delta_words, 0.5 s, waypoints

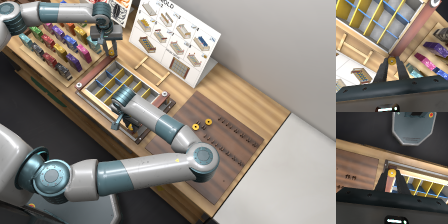R -143 1263 499, 0 100 0, -83 0 56, 27. L -253 1262 863, -1 100 0, -100 -1 -6, 27. Camera 1379, 0 91 41, 100 0 0

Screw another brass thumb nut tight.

R right 0 cw 74 close 11 L right 0 cw 74 tipright 1 close 11
